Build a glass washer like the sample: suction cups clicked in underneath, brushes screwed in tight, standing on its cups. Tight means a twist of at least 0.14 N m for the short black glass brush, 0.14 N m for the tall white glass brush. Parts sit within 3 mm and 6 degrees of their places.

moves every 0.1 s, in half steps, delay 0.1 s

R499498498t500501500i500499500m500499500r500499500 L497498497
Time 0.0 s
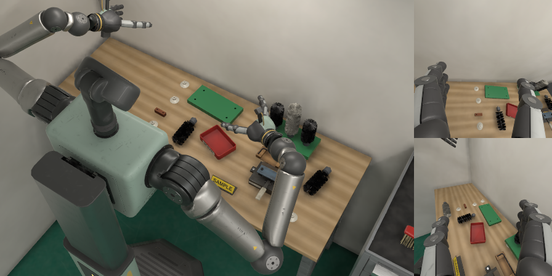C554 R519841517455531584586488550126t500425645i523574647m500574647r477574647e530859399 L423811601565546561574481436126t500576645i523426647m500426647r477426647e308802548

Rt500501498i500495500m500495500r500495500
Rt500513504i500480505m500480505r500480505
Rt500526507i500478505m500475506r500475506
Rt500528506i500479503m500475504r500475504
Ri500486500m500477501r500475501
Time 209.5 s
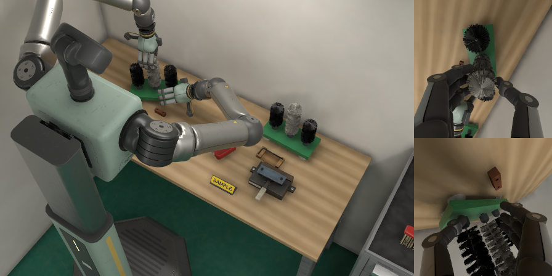C554 R447907596434562543427462443063t500459645i523539647m500540647r477540646e520839497 L432876611500600500541500591045t500530644i523475646m500467647r477476645e365769605

L497498500501610502500
L497498500501610502500e501504502
Rt500488500 L497498500501612502500
L497498500500610500500e498504501
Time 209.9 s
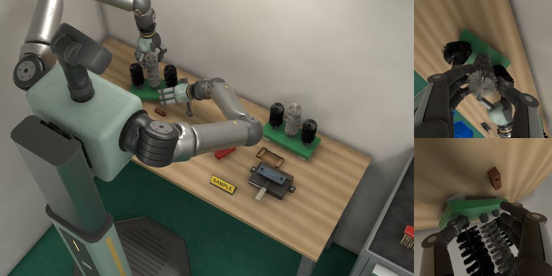C554 R447907596434561543427462443063t500459645i523539647m500540647r477540646e520839497 L432876610500600500595500531045t500530644i523475646m500467647r477476645e365769604

L497498500500610500500
L496498501502610499500e502498499
L497498500503610500500e500506503
L497498503501610502500
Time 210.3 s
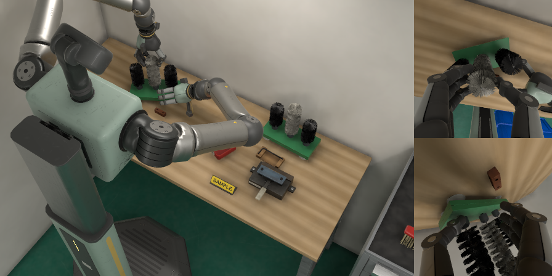C554 R447907596434561543427462443064t500458645i523539647m500540647r477540646e520839497 L432876610500600500587500450045t500530644i523475646m500467647r477476645e365768604

Rt500489500 L497498503500602500500
L498498501500564500500
Rt500490501
hold
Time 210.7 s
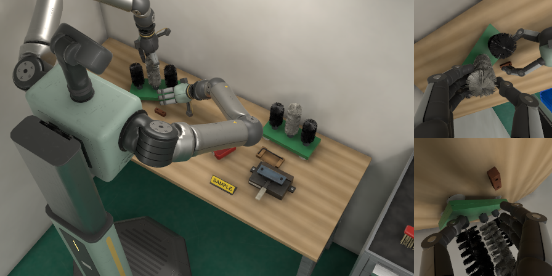C554 R447907596434561543427462443064t500458645i523539647m500540647r477540646e520839497 L432876610500600499544500410045t500530644i523475646m500467647r477476645e366767604

L498498501502500499500
hold
Rt500490500
Lt500489498i500503500m500510499r500502500
Rt500491500 L498498501500498500500t500496500i500501500m500504500r500501500
L498498501500494500500t500501500i500499500m500499500r500499500
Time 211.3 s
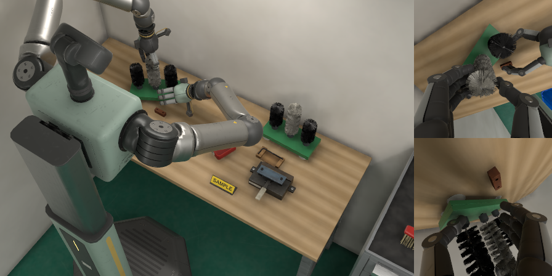C554 R447907596434561543427462443063t500459645i523539647m500540647r477540646e520839497 L432876610500600500544500410045t500530644i523475646m500467647r477476645e365767604

L500498500500492500500
L500498500500490500500i500499500r500499500
L500500500500482500500t500500499i500498500m500499500r500498500
L500500500500468500500t500502500i500497500m500497500r500497500
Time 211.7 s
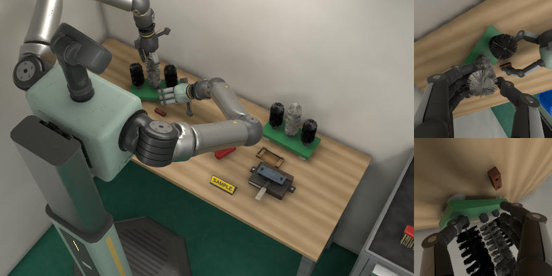C554 R447907596434561543427462443063t500459645i523539647m500540647r477540646e520839497 L432876610500600500549500413049t500532645i523474646m500466647r477475645e365767604

L500500500500438500500t500507500i500491500m500493500r500491500
L500500500500412500500t500509500i500490500r500489501
L499500498499398498500m500496500
Rt500491500 L499498498499396498500t500503500i500495501m500499500e495518507
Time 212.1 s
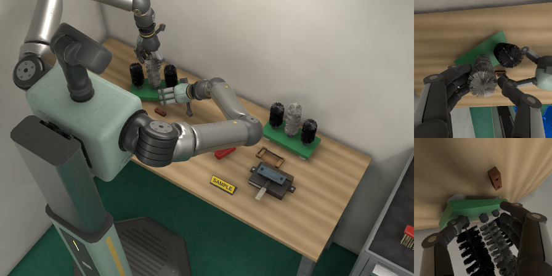C554 R447907596434561543427462443063t500459645i523539647m500540647r477540646e520839497 L432876610500600500581500442059t500537645i523467646m500461647r477467646e365770605

L497500500500396500500m500502499r500497500
L500500500500396500500
L500500500500396500500m500501500
L500498500500396500500e501516504
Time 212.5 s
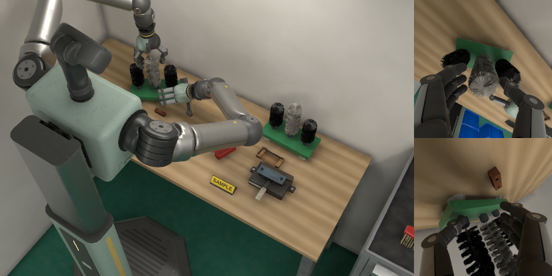C554 R447907596434561543427462443063t500459644i523539647m500540647r477540646e520839498 L432876611500600500599500516061t500541645i523462647m500462646r477462646e363775607

L499500498499396498500
L499500498500396497500e500500500
Rt500492501 L499500498500394500500
L499498498500398500500e501506502
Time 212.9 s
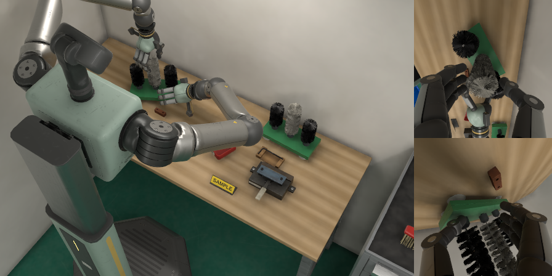C554 R447907596434561543427462443063t500459644i523539647m500540647r477540646e520839497 L432876611501600500558500581062t500541645i523462647m500461647r477462646e362777607

L499498498500398500500e504498499
L499500498500396500500e504496499
R501512494 L499500498499396498500
L499498498499394498500e502498499
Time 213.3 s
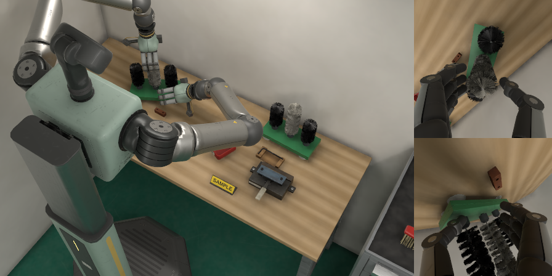C554 R447907596434561543427462443063t500459645i523539647m500540647r477540646e520839497 L431876611500600500485500599062t500541645i523462647m500461647r477462646e362777607

L497500500500396500500
L499498498500396500500e501506502
L499500498499396498500e504496499
L499500498500396500500
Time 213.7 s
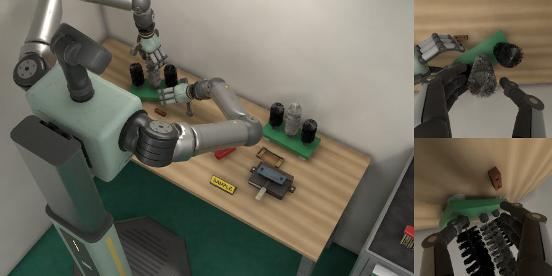C554 R447907596434561543427462443063t500459645i523539647m500540647r477540646e520839497 L431876611500600500419500558062t500541645i523462647m500461647r477462646e362778608

L500498497500396500500e504510502
L500498497502396499500e502496499
L499500498502396499500e503492497
L500500497499404498500
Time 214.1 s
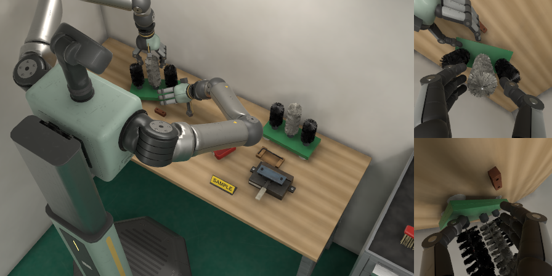C554 R447907596434561543427462443063t500459645i523539647m500540647r477540646e520839497 L431876611500600500401500484062t500541645i523462647m500461647r477462646e362777607

L502498499499438498500
hold
hold
L499500498
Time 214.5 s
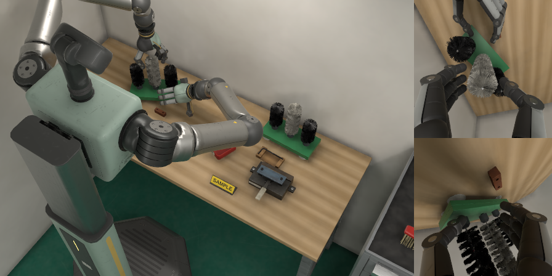C554 R447907596434561543427462443063t500459645i523539647m500540647r477540646e520839497 L431876610500600500419500441062t500541645i523462647m500461647r477462646e362778608

hold
hold
L499498498500502500500t500496500i500504500m500504500r500503500
L499498498500506500500t500493500i500507500m500507500r500507500
L500500500500508500500t500490500i500510500m500510500r500510500
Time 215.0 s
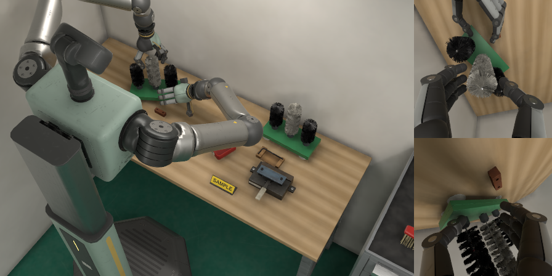C554 R447907596434561543427462443063t500459645i523539647m500540647r477540646e520839497 L431876610500600500418500443059t500539645i523463647m500463647r477463646e362778608

L500500500500510500500t500488500i500511500m500511500r500512500
L499500498500518500500t500499500i500500499m500500499r500499500
L499500498500532500500t500497499i500499499m500502499r500498500
L499500498501560502500t500491497i500501498m500506498r500500499e507486496
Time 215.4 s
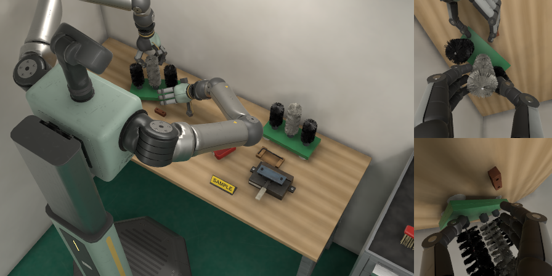C554 R447907596434561543427462443063t500459645i523539647m500540647r477540646e520839497 L431876610501600500412500453048t500533645i523471647m500467647r477471646e362778608

L500498500501588502500t500488497i500504499m500508499r500504499
L500498500500602500500t500486497i500508499m500512498r500508499
L500498500500604500500m500513498e509480492
L500498500501606502500t500486497i500506500m500514498
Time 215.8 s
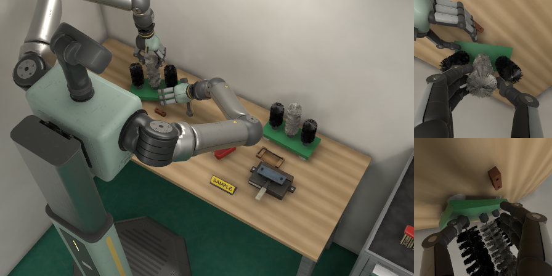C554 R447907596434561543427462443063t500459645i523539647m500540647r477540646e520839497 L431876611501600500401501516045t500530644i523475645m500467646r477474646e362775607

L502498499501604502500i500505499m500515497r500504499
L502498499501604502500e512480493
L502498499501606502500t500485496m500514498
L502498499501604502500e506496498
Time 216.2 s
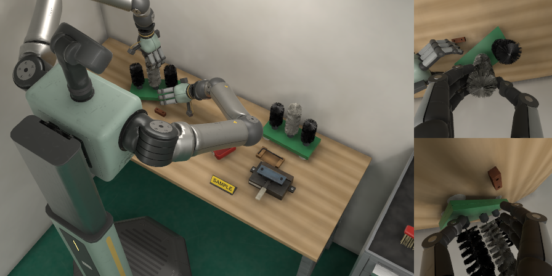C554 R447907596434562543427462443063t500459645i523539647m500540647r477540646e520839497 L431876611500600500442500581045t500530645i523476646m500468646r477475645e364770605

L502498499500604500500
L500498500500604500500
L500498497501604502500e506502501
L500498497503604503500
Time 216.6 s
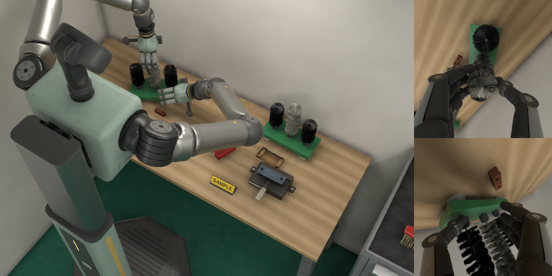C554 R447907596434562543427462443063t500459645i523539647m500540647r477540646e520839497 L432876611501600500516500599045t500530645i523476646m500468647r477475645e365769604

L499498498501606502500e506502501
L500498497501604502500e503504500
L499498498500606500500
L499498498500604500500e501504502
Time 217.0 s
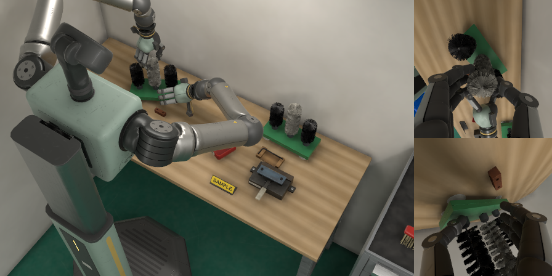C554 R447907596434561543427462443063t500459645i523539647m500540647r477540646e520839497 L432876611500600500581500558045t500530645i523476646m500468647r477475645e365769605

L499498498503604500500
L499498498503604500500e503502500
L497498497501604502500
L497498497500604500500e504500499
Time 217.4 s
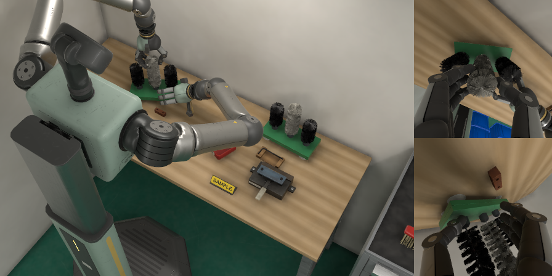C554 R447907596434561543427462443063t500459645i523539647m500540647r477540646e520839497 L432876610500600500599500484045t500530645i523476646m500468647r477475645e365769605

Rt500491500 L497498500500604500500e498510504
L497498500500606500500
L497498500501596502500
L497498500501560502500
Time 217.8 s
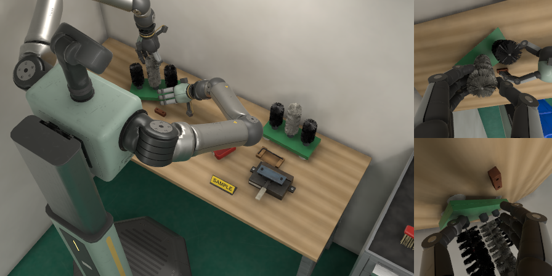C554 R447907596434561543427462443063t500459645i523539647m500540647r477540646e520839497 L432876610500600500559500419045t500530645i523476646m500468647r477475645e365769605

L497498500500522500500
hold
hold
Rt500492501 L498498501500496500500t500489497i500503499m500511498r500502500
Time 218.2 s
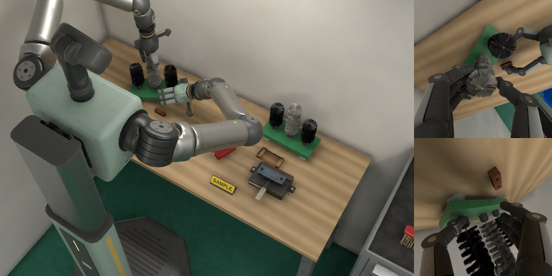C554 R447907596434561543427462443063t500459644i523539647m500540647r477540646e520839497 L432876610500600500543500410045t500530645i523476646m500468647r477475645e366768604

L498498501500494500500t500496499i500501500m500504500r500501500
L497498500500492500500t500501500i500499500m500499500r500499500
L499498498500488500500
L499498498500480500500i500499500m500499500r500499500
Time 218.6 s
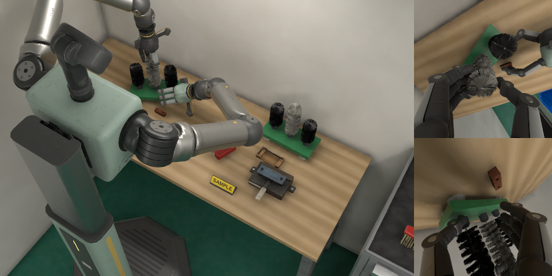C554 R447907596434561543427462443063t500459645i523539647m500540647r477540646e520839497 L432876610500600500547500412048t500532645i523475646m500467647r477475646e366768604

L500500500502470499500t500501500i500499500m500499500r500498500
L500500500502440499500t500503500i500496500m500497500r500497500
L499500498499410498500t500507500i500490500m500494500r500491500
L500500500499398498500t500509500i500488501m500493500r500490501
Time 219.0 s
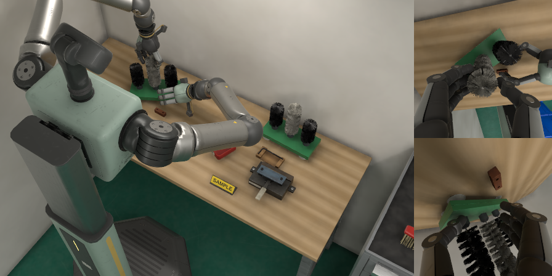C554 R447907596434561543427462443063t500459645i523539647m500540647r477540646e520839497 L432876610500600500575500433052t500534645i523473646m500465647r477472646e365770605

L500500500499396498500t500506500m500496500r500491501e499518506
L500500500500396500500t500503500m500499499
L500498500500396500500m500501499
L499500498500394500500
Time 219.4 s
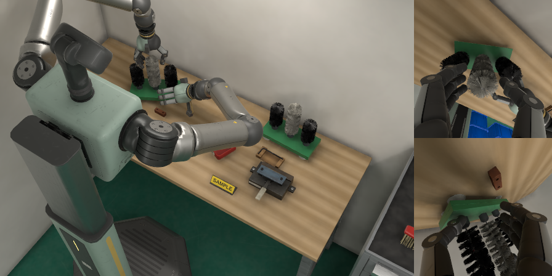C554 R447907596434561543427462443063t500459645i523539647m500540647r477540646e520839497 L432876611500600500600500505062t500540645i523462647m500460647r477462647e364774606

L499500498499396498500m500501500
L497500500499398498500e498514504
Rt500492500 L498498501500396500500e504496499
L499498498500396500500e506494498
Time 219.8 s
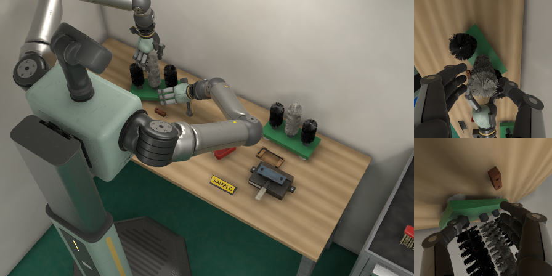C554 R447907596434561543427462443063t500459645i523539647m500540647r477540646e520839497 L431876611500600500567500575061t500540645i523462647m500461646r477462647e362778608

L500500497500396500500
L499500498499396498500e500500500
L497500500499396498500
L499498498500396500500e503502500
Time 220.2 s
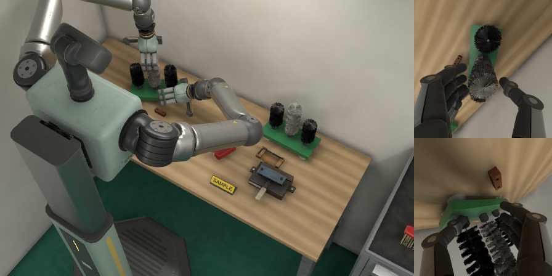C554 R447907596434561543427462443063t500459644i523539647m500540647r477540646e520839497 L431876611500600500494500600061t500540645i523462647m500461646r477462647e362778608

L499498498500396500500e506494498
L499498498500396500500
L499498498500398500500e501506502
Rt500492501 L499500498502396499500e502494499
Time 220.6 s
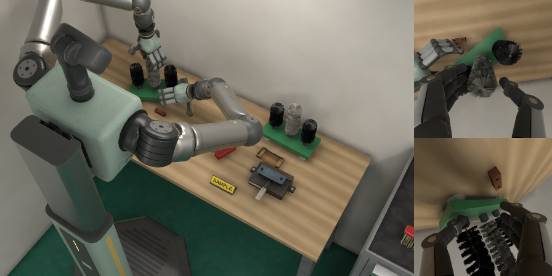C554 R447907596434561543427462443063t500459644i523539647m500540647r477540646e520839497 L431876611500600500426500567061t500540645i523462647m500461646r477462647e362778608

L500500497502396499500
L500500497499396498500e501506502
L500500500499396498500e504496499
L499498498499396498500
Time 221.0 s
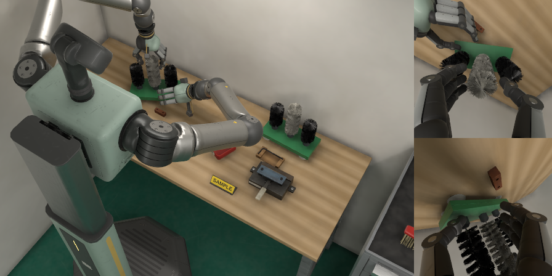C554 R447907596434561543427462443063t500459645i523539647m500540647r477540646e520839497 L431876611500600500400500495061t500540645i523462647m500461646r477462647e362778608

L500498497500402500500e504510502
L499500498500440500500
L500498500500480500500
hold
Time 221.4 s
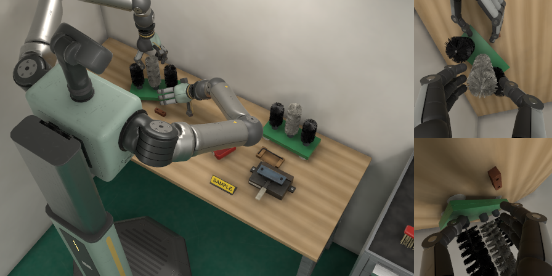C554 R447907596434561543427462443063t500459645i523539647m500540647r477540646e520839497 L431876610500600500418500443061t500540645i523462647m500461646r477462647e362778608

L500500497500500500500
hold
hold
L499498498500502500500t500498500i500502500m500502500r500502500
L499498498500506500500t500495500i500505500m500505500r500505500
